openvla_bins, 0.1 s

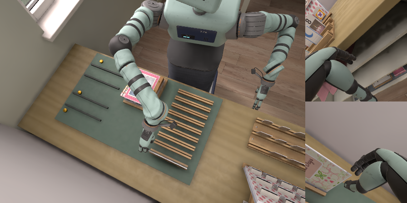R -16 185 880, 11 43 90, -58 76 -29, 23, tips 13 22 105, 17 57 105, 3 57 105. L 567 -10 1146, 10 37 92, 27 -91 33, 81, tips 13 10 103, 18 -89 104, 3 -90 105. Base. Camera 1832, -10 -37 -92

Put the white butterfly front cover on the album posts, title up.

128 136 122 130 123 121 72 128 128 128 128 128 128 128 128 128 128 128 128 128 128 128 255 128 128 128 128 128 128 128 128 128 128 128 128
